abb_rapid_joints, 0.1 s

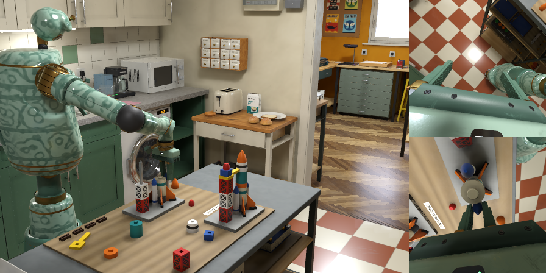R joints 65 49 -89 97 94 -86 48, 427 -263 120, 1 0 -100, -48 88 0, 21. L joints -53 48 58 132 109 -88 0, 262 444 270, 43 -25 -87, -51 -86 0, 110. Torso joints 464. Base. Camera -153 -1830 759, 42 87 -27, 90 -43 0
T_ROB_R: MoveAbsJ [65.3,49.2,-89.5,97.4,94.0,-86.2,47.7], vmax, fine, tool0;
T_ROB_R: g_MoveTo 20.7;
T_ROB_L: MoveAbsJ [-53.2,48.4,57.8,132.0,108.6,-87.9,-0.4], vmax, fine, tool0;
T_ROB_L: g_MoveTo 110.0;
Set_torso [464.3];
Set_base [0.0,0.0,0.0];

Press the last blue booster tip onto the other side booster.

T_ROB_R: MoveAbsJ [65.1,49.3,-89.7,97.5,94.1,-86.2,47.8], vmax, fine, tool0;
T_ROB_R: g_MoveTo 0.0;
T_ROB_L: MoveAbsJ [-53.3,48.5,58.1,132.2,108.8,-88.0,-0.2], vmax, fine, tool0;
Set_base [0.0,-0.2,0.0];
